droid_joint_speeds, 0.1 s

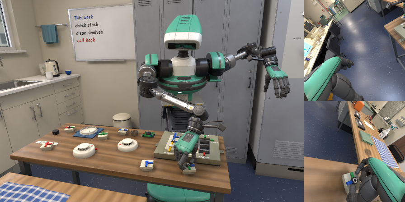R joints 88 6 -96 52 47 -83 99, 668 -70 819, 1 -2 -100, 71 -70 2, 18, tips 17 24 106, 17 70 107, 6 43 74, -10 40 66, -21 39 60. L joints 67 123 -48 133 100 -53 20, 374 401 1035, 0 1 -100, -100 1 0, 96, tips 15 12 123, 21 -106 124, 4 -106 125, -13 -107 122, -28 -104 102. Torso joints 220. Base. Camera 1335 -193 1287, -96 -1 -28, 0 100 -3

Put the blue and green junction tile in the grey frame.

[0.00, -0.01, 0.00, -0.03, 0.00, 0.01, -0.01, 0.82, 0.000, 0.000, 0.000, 0.000, 0.000, 0.000, 0.000, 0.000, 0.000, 0.000, 0.000, 0.000, 0.000, 0.000, 0.000, -0.01, -0.02, 0.02, -0.01, -0.01, -0.01, 0.02, 0.00, 0.000, 0.000, 0.000, 0.000, 0.000, 0.000, 0.000, 0.000, 0.000, 0.000, 0.000, 0.000, 0.000, 0.000, 0.000, 0.000, 0.000, 0.000, 0.00]
